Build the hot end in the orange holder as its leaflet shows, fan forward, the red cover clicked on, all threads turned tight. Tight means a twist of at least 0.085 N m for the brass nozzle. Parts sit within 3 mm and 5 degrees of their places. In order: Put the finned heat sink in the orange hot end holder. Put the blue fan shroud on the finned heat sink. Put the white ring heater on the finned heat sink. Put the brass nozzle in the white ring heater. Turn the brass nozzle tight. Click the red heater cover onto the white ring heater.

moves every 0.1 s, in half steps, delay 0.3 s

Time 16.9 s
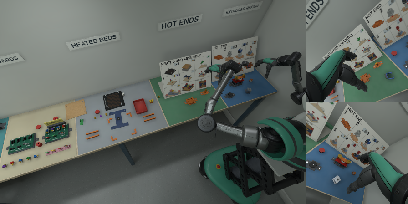C556 R690708453500600500470501595096t515488623i521606624m504606625r487607622l472604602e748722406 L598695429501600500529500404096t515512623i521394624m504394625r488393622l472396602e566691342

hold
B501504500
B503514501
L497500499 B506528501
B509541501
R486498498 B511552502
B512560503
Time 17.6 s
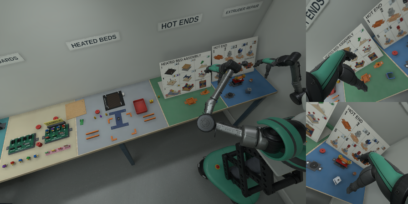C556 R686708453500600499470500595096t515488623i521606624m504606625r487607622l472604602e743722406 L595695428500600500530500404096t515512623i521394624m504394625r488393622l472396602e561691342

B513564502
B513563502
B513559502
B511551502
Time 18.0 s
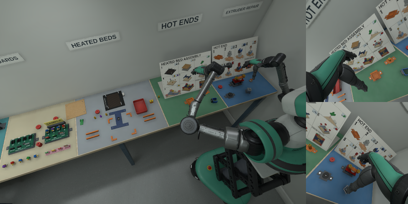C556 R660708450500600499469501595096t515488623i521606624m504606625r487607622l472604602e718722404 L568695425501600500530500405096t515512623i521394624m504394625r488393622l472396602e537691338

B509541501
B506529501
B503515501
hold
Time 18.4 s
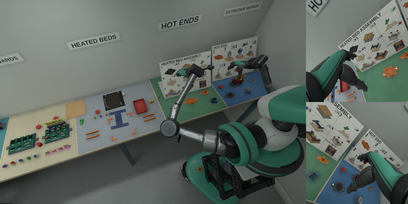C556 R638708448501600500469501595096t515488623i521606624m504606625r487607622l472604602e700722402 L547696422501600500531500405096t515512623i521394624m504394625r488393622l472396602e519691336

hold
hold
hold
hold
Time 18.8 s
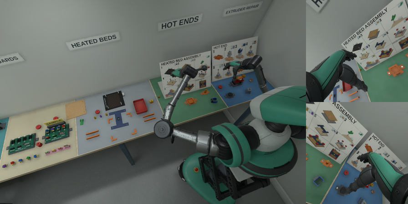C556 R633708447501600500469501595096t515488623i521606624m504606625r487607622l472604602e692722401 L542695421501600500531500405096t515512623i521394624m504394625r488393622l472396602e511691335

hold
hold
hold
hold
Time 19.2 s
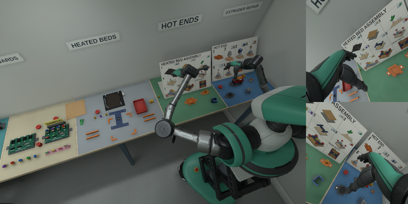C556 R633708447501600500469501595096t515488623i521606624m504606625r487607622l472604602e692722401 L542695421501600500531500405096t515512623i521394624m504394625r488393622l472396602e511691335

hold
hold
Li499500500m500510500r500504501
Li497500500m500534493r500524499l501512505
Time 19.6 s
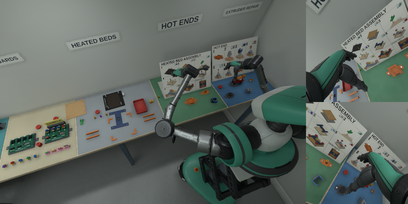C556 R633708447500600500469501595096t515488623i521606624m504606625r487607622l472604602e692722401 L542695421501600500531500405096t515512623i521394624m504394625r488393622l472396602e511691335

Li495500500m501555471r501558481l504543504
Li495500500m502550457r502560455l507563481
Lm502528461r503539449l505551456
Lm501508479r501512466l503523458
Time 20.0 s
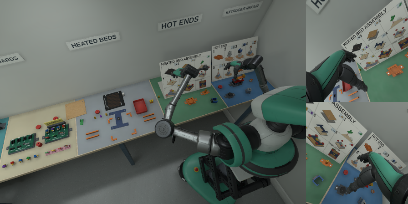C556 R633708447500600500469501595096t515488623i521606624m504606625r487607622l472604602e692722401 L542695421501600500531500405092t515512623i519394624m504417622r487409622l473403606e511691335

Lm501503492r501501488l500502475
Lm500500495l500499491
Lm500500496r500500498
Lr500499496l501500498
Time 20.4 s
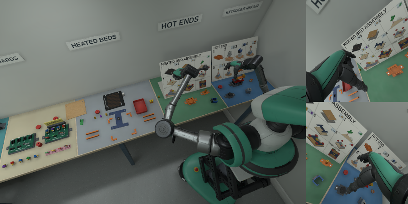C556 R633708447501600500469501595096t515488623i521606624m504606625r487607622l472604602e692722401 L542695421501600500531500405072t515512623i515395624m506457578r490461570l478462564e511691335

Ri498500500m500487500r500495501
Ri496500500m500461491r500472499l501485506 Lr500500498
Ri495500500m501443468r501440477l505454502
Rm502453453r502441452l507437478
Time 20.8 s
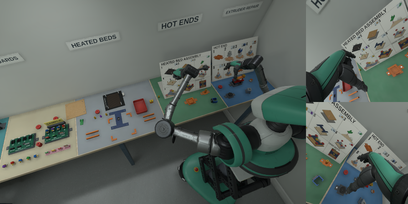C556 R633708447500600500469501595096t515488623i521606624m504604625r487606622l472604602e692722401 L542695421501600500531500405072t515512623i515395624m506456575r490460567l479461560e511691335

Ri498500500m502476459r505465447l506452454
Rr503492467l505480457
Rr500499491l500499478
Rr500500498l501500496
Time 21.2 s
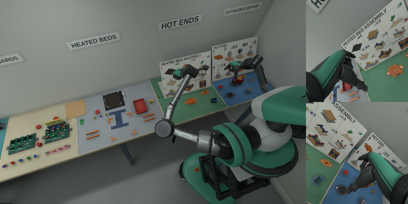C556 R633708447500600500469501595071t515488623i516604624m506544581r490540579l478540584e692722401 L542695421501600500531500405072t515512623i515395624m506457575r490460566l479461560e511691335

Rr499500498l500501497
hold
hold
hold
R509504500500496500500t500504501i500497501 L498506496500504500500t500496501i500509502
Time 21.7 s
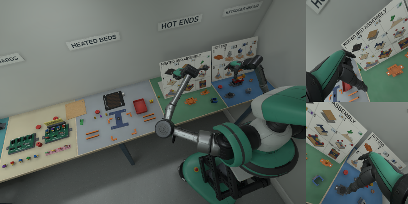C556 R633708447500600500469501595072t515488623i516605624m506543574r490540567l479539561e692722401 L542695421501600500531500405072t515512623i515395624m506457575r490460566l479461560e511691335

R520512499500490500500t500509501i500491501e537500493 L496516493500510500500t500491502i500515502
R536522500500482500500t500511501i500489501e573496485 L494534488500518500500t500489501i500516501
R552532501500474500500t500513500i500488500e596494473 L491546482500524500500t500487500i500512500
R567540500500468500500t500512500i500488500e599504456 L488560477500532500500t500490500i500511500
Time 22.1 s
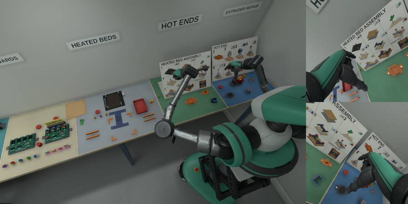C556 R634709447501600499467501594069t515490624i516604624m506543574r490540566l478539560e693722401 L542696421501600500529500404067t515510624i515399625m506457575r490460566l479461560e511691334

R573546499499462503500t499513500i499487500 L486568473500536500500t500489500i500511500
R576548500499460503500t500503500i500497500 L486574471500538500500t500488500i500505500
R579548500500460500500t501518499i501484499m500500498r500501498l501500499 L483574471500540500500t500489500i500504500
R579550500500462500500t500502500i500497500m500501500r500501500l501500500 L484574472500540500500t500487499i501515498m500500498r500499499l500499499
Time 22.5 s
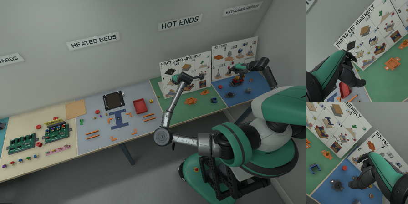C556 R647717447500600500446501584042t515507624i515585625m506543574r490540566l478539560e714723393 L540709417500600500507500400042t515494625i515419626m506457575r490460566l479461560e508694321

R579550500500460500500t500503500i500496500 L484570472500538500500t500501500i500502500m500500499r500499500l500499500
R580550502500460500500t499498500m500500501r500500501e535508449 L487564475500534500500t500501500i500501500
R580550502500460500500 L487556480500530500500t500502500i499493501m500500501
R579550500500460500500t500501500 L490542485500522500500l500501500
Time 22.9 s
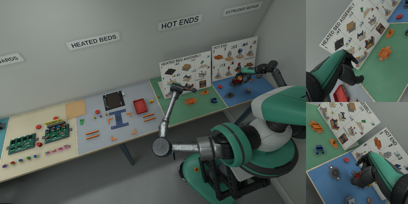C556 R663727447500600500425500566031t515515624i515578625m506544574r490541566l479539559e727725380 L536724411500600500480500402023t515481624i516430625m506457573r490460566l479461559e506693308

R576548500500460500500 L495526489500514500500
R572546500502462499500 L497512495
R565542500501466497500
R550532501499474498500 L500500500
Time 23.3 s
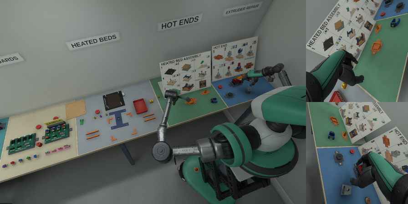C556 R677736448499600500411499545030t515515624i515578625m506543574r490540566l479539560e731726373 L534732408500600500465500406029t515483624i515423626m506457574r490459566l479461560e506692304

R534520501499482498500
R517510498
R506504499
R500500500500500500500
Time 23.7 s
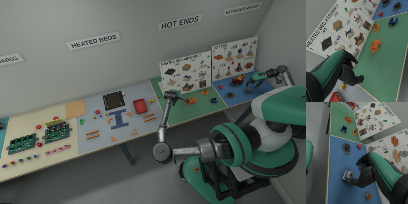C556 R689744448499600500403499525030t515515624i515578625m506543574r490540566l479539560e734725370 L534733407500600500463500407029t515483624i515423626m506457574r490459566l478461560e506692303

hold
R500500500t500503500i499498500
R500506500i500497500
R498514501t501509499i501492499m500500498r500500498l500500498
R497528504t500501500i500499500m499500500r500499500l500499500
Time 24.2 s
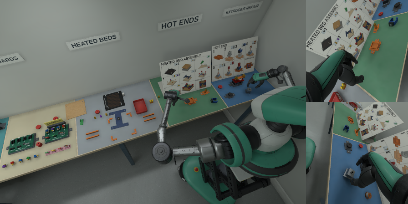C556 R691744448500600500403500522030t515516624i515578625m506543574r490540566l479539560e734724370 L534733407500600500463500407029t515483624i515423626m506457574r490459566l478461560e506692303

R498536505t500506499i500494499m500500499r500500499l500500499
R499536503t499498501i499502501m500500501r500500501l500500501
R498530501
R498520501
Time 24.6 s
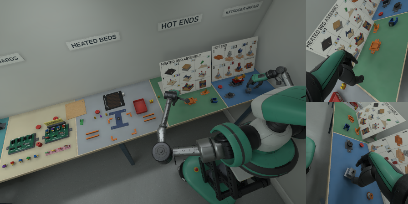C556 R690749448500600500403500522022t515521624i515573625m506543574r490540566l479539559e733726370 L534733407500600500463500407029t515483624i515423626m506457574r490459566l478461560e506692303

R500512500t500499500
hold
hold
hold
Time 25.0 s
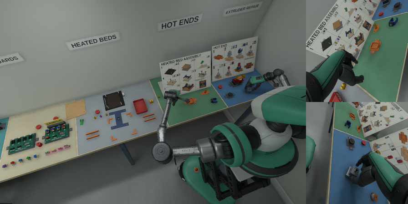C556 R690754449500600500403500522024t515519625i515574626m506543574r490540566l479539560e732727369 L534733407500600500463500407029t515483624i515423626m506457574r490459566l478461560e506692303

R500500500t500506500i500494500
hold
Ri500493500
Rt500505500i500493500
Rt500505500i500493500
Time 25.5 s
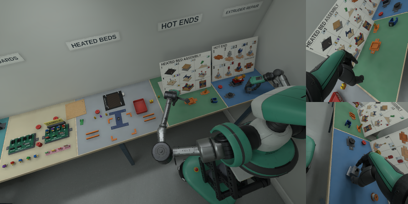C556 R690754449500600500403500522021t515522625i515572626m506543574r490540566l479539560e732727368 L534733407500600500463500407029t515483624i515423626m506457574r490459566l478461560e506692303

Rt500505500i500493500
Rt501506498i501493498r500500499
R500500500500498500500t501513496i502487495m500500497r500500497l500500497
Rt502518494i503482493l501500497
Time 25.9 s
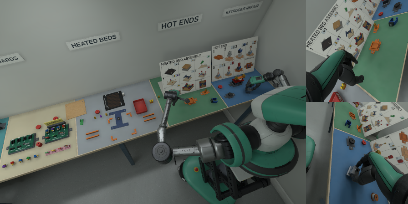C556 R690754449500600500403500522013t515526625i515566626m506543574r490540566l479539560e732727368 L534733407500600500463500407029t515483624i515423626m506457574r490459566l478461560e506692303

Rm500500497r500500497
Rt502519495m500500497r500500497l501501498
Rt501518495m500500497l501501498
Rm500500497r500500497l500500498
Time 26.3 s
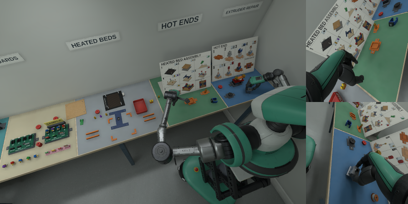C556 R690755449500600500402500522012t515527624i515564625m506544571r490540563l479539557e732727369 L534733407500600500463500407029t515483624i515423626m506457574r490459566l478461560e506692303

Rm500500497r500500497l500500498
hold
R500494500i503483495m500500497r500501497l500501498
R500486500
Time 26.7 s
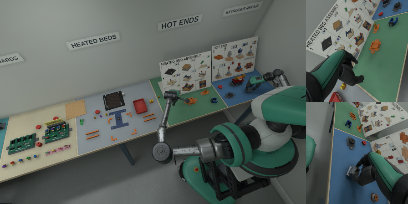C556 R690755449500600500402500522012t515527624i515564625m506544568r490540560l479540554e732727369 L534733407500600500463500407029t515483624i515423626m506457574r490459566l478461560e506692303

R500472500m500500497l500501498
R499458498
R489448496500504500500m500501498r500501499l500501499
R472446494500508500500
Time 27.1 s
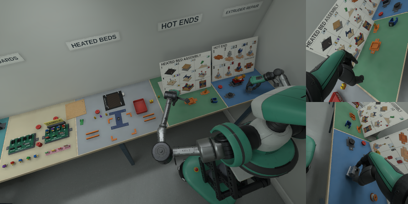C556 R690752449500600500402500522012t515527624i516564626m506544565r490541557l478541552e733726369 L534733407500600500463500407029t515483624i515423626m506457574r490459566l478461560e506692303

R448456490500512500500
R424470487500518500500t502518495r499502499
R404484484500524500500e475520508
R392492481500526500500
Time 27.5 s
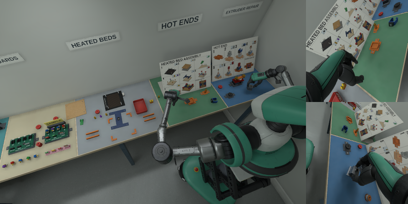C556 R685742448500600500404500527013t515527624i516564626m506545563r490541556l478542551e733725371 L534733407500600500463500407029t515483624i515423626m506457574r490459566l478461560e506692303

R384494480501528502500
R384496478501528502500
R384496478499528503500
R384496480499528503500
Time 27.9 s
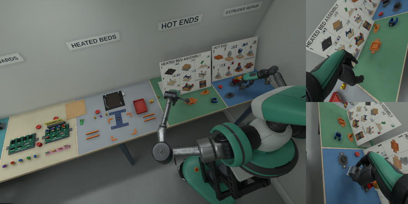C556 R664740444501600500410501543013t515527624i516564626m506545563r490543556l478542551e727728374 L534733407500600500463500407029t515483624i515423626m506457574r490459566l478461560e506692303

R384496480501528502500e429526532
R385496477500528500500
R384494478500528500500
R384494480500530500500
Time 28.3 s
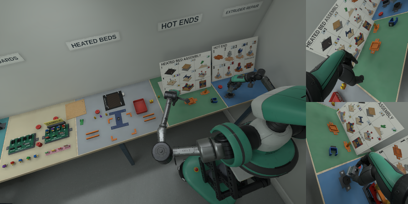C556 R640740440500600500420500560013t515527624i516564626m506545563r490543556l478542551e716733380 L534733407500600500463500407029t515483624i515423626m506457574r490459566l478461560e506692303

R384496480501530502500
R386498479501528502500
R385496477502528499500
R385496477502528499500e398486520
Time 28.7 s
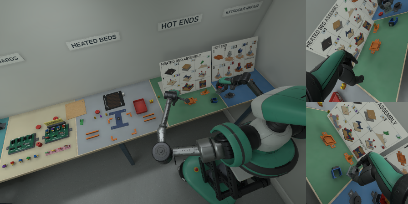C556 R619739436500600499433501574013t515527624i516564626m506545563r490543556l478542551e702735386 L534733407500600500463500407029t515483624i515423626m506457574r490459566l478461560e506692303

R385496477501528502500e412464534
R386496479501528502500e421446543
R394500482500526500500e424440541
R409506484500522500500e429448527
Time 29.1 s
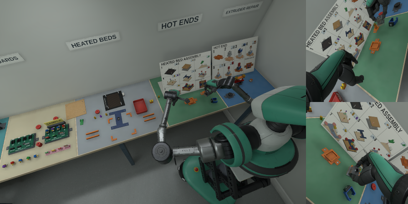C556 R593739431500600500451500587013t515527624i516564626m506545563r490543556l478542551e676733392 L534733407500600500463500407029t515483624i515423626m506457574r490459566l478461560e506692303

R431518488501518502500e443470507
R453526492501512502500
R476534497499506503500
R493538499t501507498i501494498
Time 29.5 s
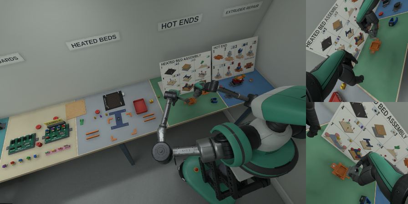C556 R573740428501600500466500594013t515527624i516564626m506545563r490543556l478542551e661723397 L534733407500600500463500407029t515483624i515423626m506457574r490459566l478461560e506692303

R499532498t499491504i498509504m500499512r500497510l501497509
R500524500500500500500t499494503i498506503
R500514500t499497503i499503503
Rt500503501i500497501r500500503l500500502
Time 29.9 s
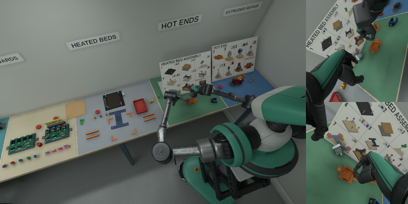C556 R570747427500600500469500595000t516539622i517552623m507544565r490542557l478541553e659724395 L534733407500600500463500407029t515483624i515423626m506457574r490459566l478461560e506692303

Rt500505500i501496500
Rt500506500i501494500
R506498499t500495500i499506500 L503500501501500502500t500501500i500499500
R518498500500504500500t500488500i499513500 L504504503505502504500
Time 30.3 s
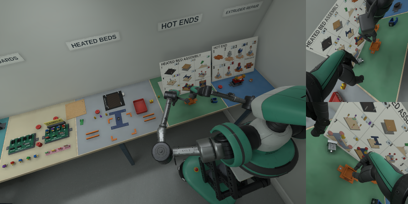C556 R570749427500600500469500595000t515537625i516555626m507544575r490540566l478539560e660725395 L534733407500600500463500407029t515483624i515423626m506457574r490459566l478461560e506692303

R539496498500508500500t500482500i499519500 L508508507507506510500
R564494499500510500500t500481500i499519500 L513514512511508517500
R586492497500514500500t500483500i499517500 L518520518516510523500
R602490498500518500500 L519526520518512527500
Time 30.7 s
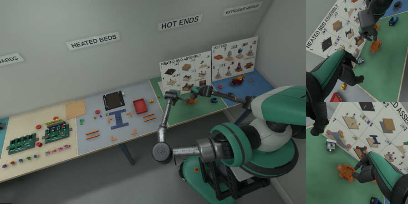C556 R574749427500600500471500596010t515529625i516565626m507544575r490540566l478539560e662726395 L535734408497600503462502408030t515484624i515422626m506457574r490459566l478461560e506692303

R611488498499520498500 L520528521520512530500
R615488497499520498500e584512498 L520528521521512532500
R609488498499518498500e583506496 L521528523521514532500
R597490498499516498500e572504492 L521528523518514531500
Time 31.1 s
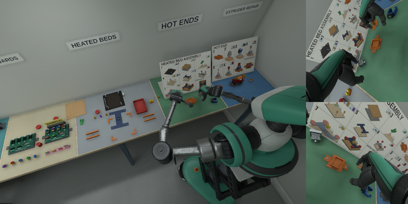C556 R590747427499600500481499598034t515513625i515581626m507544575r490540566l478539560e673730395 L537738412483598514455504411030t515484624i515422626m506457574r490459566l478461560e507694304

R575492498499514498500e555502490 L521530523518512531500
R553496498499510498500 L520530521517512534500
R529496499 L517528520516510532500
R512498501 L516524519514510529500
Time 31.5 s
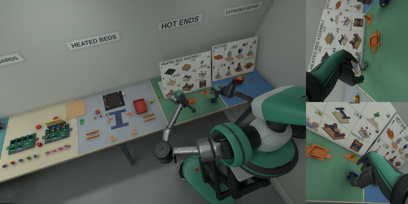C556 R612745426500600501493499600036t515512625i515581626m507544575r490540566l478539560e689732393 L541744417464589529446505416030t515484624i515422626m506457574r490459566l478461560e508700307

L513520516512508523500
R500500500 L508514512508504516500
L505508504505502509500
L503502501
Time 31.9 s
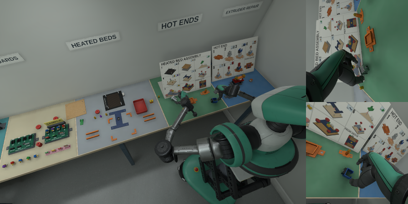C556 R617744426500600500496500600036t515512625i515581626m507544575r490540566l478539560e695732392 L544749422448574542439502421030t515484624i515422626m506457574r490459566l478461560e511708311

L500500500501500502500
hold
hold
hold
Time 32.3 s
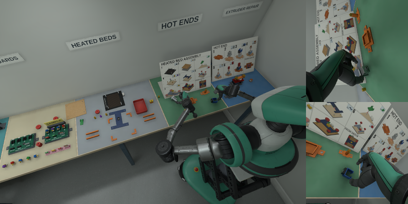C556 R617744426500600500496500600036t515512625i515581626m507544575r490540566l478539560e695732392 L545750423445571544438501422030t515484624i515422626m506457574r490459566l478461560e512710311

L497504504
L493510508t500499500i500501500
L489516514
L486522516
L484524517t500495500i501506499m500500499r500500499
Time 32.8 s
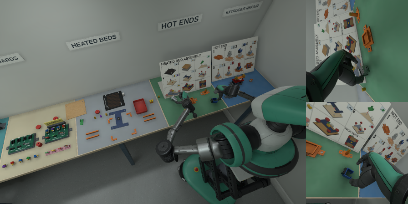C556 R617744426500600500496500600036t515512625i515581626m507544575r490540566l478539560e695732392 L544751424445571544438501421030t515484624i515422626m506457574r490459566l478461560e512710312

L483524515t500498500i500502500m500500501r500501500
L484520513t500496499i500505499m500500499r500500499
L486518512t500501500i500499500m500500501r500501500
L488514508i500499500
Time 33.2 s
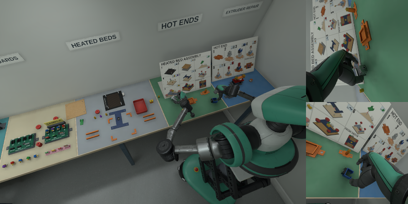C556 R617744426500600500496500600036t515512625i515581626m507544575r490540566l478539560e695732392 L541755427445571544438501421026t515481624i515426625m506457574r490459566l478461560e513712313

L492510506
hold
Lr500499500
hold
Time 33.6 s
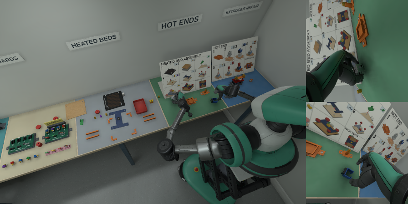C556 R617744426500600500496500600036t515512625i515581626m507544575r490540566l478539560e695732392 L538759429445571544438501421026t515481624i515425625m506457575r490460566l478461559e514713314

Lt500495500i500505500
hold
Li500505500
Lt500496500i500505500
Li500505500
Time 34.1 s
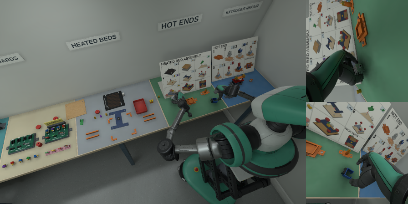C556 R617744426500600500496500600036t515512625i515581626m507544575r490540566l478539560e695732392 L538759430445571544438501421021t515478624i515428625m506457575r490460566l478461559e514713314

Lt500496500i500505500
Lt500496500i500505500
Lt499500500i500501500
Lt500494499i501507498m500500499r500500499
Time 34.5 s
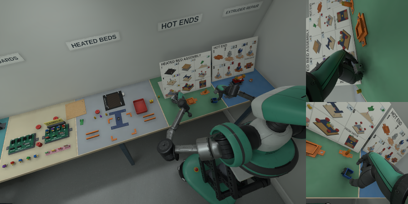C556 R617744426500600500496500600036t515512625i515581626m507544575r490540566l478539560e695732392 L538759430445571544438501421015t516475624i516433626m506457575r490460566l478461559e514713314

Lt501488497i502513496m500500497r500500497l501499498
Lt501483495i502517494
Li502515495m500500497r500500497l501499497
Lt501482495i502516495m500500497r500500497
Lm500500497l500500498
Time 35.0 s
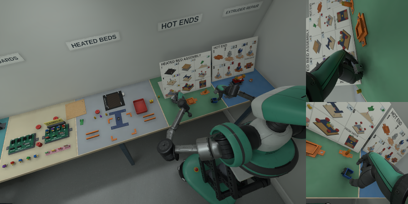C556 R617744426500600500496500600036t515512625i515581626m507544575r490540566l478539560e695732392 L538759430445571544438501421013t515474624i516436625m506457573r490459564l479461558e514713314

Lm500500497r500500497l500500498
Lt502483495m500500497l500500498
hold
L500494500m500500497r500499497l500499498
